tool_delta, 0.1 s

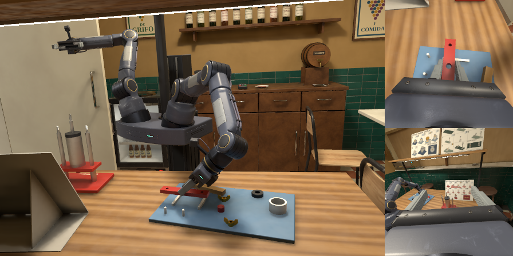R -619 -69 1492, 20 7 -98, -98 3 -20, 110. L -48 421 858, -68 70 23, 32 0 95, 30. Base. Camera 491, -1 25 97, 100 5 0

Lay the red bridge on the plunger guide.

R500500499500500500500 L550504500501500499471 B500500500
